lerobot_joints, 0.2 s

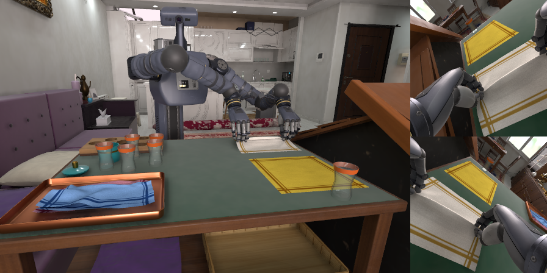R joints 96 0 -113 102 57 -87 132, 480 63 33, 5 6 -100, 93 -37 3, 0, tips 16 46 121, 20 58 125, 4 55 123, -13 54 122, -28 56 109. L joints 32 47 -30 108 52 -70 15, 551 232 30, 0 -7 -100, -93 37 -3, 0, tips 16 -45 122, 22 -58 126, 4 -55 123, -12 -52 122, -28 -54 109. Torso joints 575. Base. Camera 1156 -582 286, -80 54 -26, 55 83 0
{"right_j1.pos": 95.6, "right_j2.pos": 0.1, "right_j3.pos": -112.7, "right_j4.pos": 101.9, "right_j5.pos": 57.1, "right_j6.pos": -87.3, "right_j7.pos": 131.8, "right_grip.pos": 0, "right_thumb_x.pos": 15.9, "right_thumb_y.pos": 45.5, "right_thumb_z.pos": 120.8, "right_index_x.pos": 20.5, "right_index_y.pos": 57.8, "right_index_z.pos": 124.6, "right_middle_x.pos": 3.6, "right_middle_y.pos": 55.4, "right_middle_z.pos": 123.3, "right_ring_x.pos": -12.6, "right_ring_y.pos": 54.3, "right_ring_z.pos": 121.7, "right_little_x.pos": -27.6, "right_little_y.pos": 56.3, "right_little_z.pos": 108.9, "left_j1.pos": 32.2, "left_j2.pos": 47.0, "left_j3.pos": -30.5, "left_j4.pos": 108.0, "left_j5.pos": 51.9, "left_j6.pos": -70.2, "left_j7.pos": 15.4, "left_grip.pos": 0, "left_thumb_x.pos": 16.3, "left_thumb_y.pos": -45.1, "left_thumb_z.pos": 122.2, "left_index_x.pos": 21.5, "left_index_y.pos": -58.3, "left_index_z.pos": 125.7, "left_middle_x.pos": 4.0, "left_middle_y.pos": -54.6, "left_middle_z.pos": 123.3, "left_ring_x.pos": -12.3, "left_ring_y.pos": -52.4, "left_ring_z.pos": 121.6, "left_little_x.pos": -27.6, "left_little_y.pos": -54.2, "left_little_z.pos": 109.3, "t1.pos": 575.3, "forward.pos": 0.0, "left.pos": 0.0, "turn_left.pos": 0.0}

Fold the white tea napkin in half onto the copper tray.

{"right_j1.pos": 96.6, "right_j2.pos": 0.8, "right_j3.pos": -111.6, "right_j4.pos": 103.1, "right_j5.pos": 57.3, "right_j6.pos": -87.9, "right_j7.pos": 131.8, "right_grip.pos": 0, "right_thumb_x.pos": 16.8, "right_thumb_y.pos": 54.6, "right_thumb_z.pos": 116.8, "right_index_x.pos": 20.0, "right_index_y.pos": 48.9, "right_index_z.pos": 121.5, "right_middle_x.pos": 3.8, "right_middle_y.pos": 53.8, "right_middle_z.pos": 122.6, "right_ring_x.pos": -12.6, "right_ring_y.pos": 54.8, "right_ring_z.pos": 121.7, "right_little_x.pos": -27.8, "right_little_y.pos": 57.1, "right_little_z.pos": 108.9, "left_j1.pos": 32.8, "left_j2.pos": 47.5, "left_j3.pos": -29.6, "left_j4.pos": 108.7, "left_j5.pos": 53.5, "left_j6.pos": -71.0, "left_j7.pos": 15.7, "left_grip.pos": 0, "left_thumb_x.pos": 17.2, "left_thumb_y.pos": -57.5, "left_thumb_z.pos": 117.0, "left_index_x.pos": 20.5, "left_index_y.pos": -45.7, "left_index_z.pos": 121.4, "left_middle_x.pos": 4.0, "left_middle_y.pos": -53.0, "left_middle_z.pos": 122.7, "left_ring_x.pos": -12.3, "left_ring_y.pos": -52.3, "left_ring_z.pos": 121.6, "left_little_x.pos": -27.6, "left_little_y.pos": -54.1, "left_little_z.pos": 109.3, "t1.pos": 575.3, "forward.pos": -0.2, "left.pos": 0.0, "turn_left.pos": 0.0}
